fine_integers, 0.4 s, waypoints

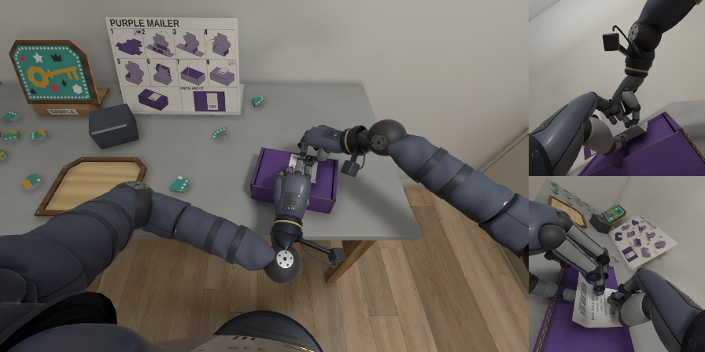R 559 -13 87, 8 25 -96, 43 86 26, 0, tips 15 42 121, 24 49 125, 4 48 124, -10 42 60, -22 40 55. L 485 -10 113, 85 -3 -53, -53 -3 -85, 25, tips 15 -26 125, 24 -65 125, 6 -66 125, -10 -40 66, -21 -39 59. Base. Camera 122 14 602, 57 11 -81, 19 -98 0
55940,-1321,8679,7010,30131,4195,0,1477,4241,12074,2443,4875,12518,383,4784,12353,-989,4168,6019,-2165,4022,5459,48549,-998,11270,-16264,16071,-9324,2461,1531,-2582,12453,2381,-6500,12502,610,-6585,12481,-968,-3985,6590,-2117,-3900,5935,0,0,0

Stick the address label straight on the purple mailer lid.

53412,-1345,8079,7033,30249,4140,0,1631,5244,11600,2353,4534,12361,346,4501,12246,-998,4177,5946,-2143,4046,5446,48545,-1047,11266,-16268,16071,-9327,2368,1625,-2732,12453,2379,-6508,12500,607,-6594,12478,-971,-3993,6580,-2093,-3907,5898,-2,0,3
